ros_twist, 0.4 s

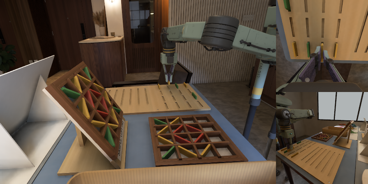R 551 -351 55, 0 0 -100, 96 -29 0, 6. Base. Camera 1001 452 354, -28 -88 -38, -94 33 -5

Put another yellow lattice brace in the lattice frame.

twist: {linear: {x: 0.053, y: 0.164, z: 0.051}, angular: {x: 0.01, y: 0.00, z: 0.36}}
gripper: {position: 0.000}
cmd_vel: {linear: {x: 0.000, y: 0.000}, angular: {z: 0.000}}
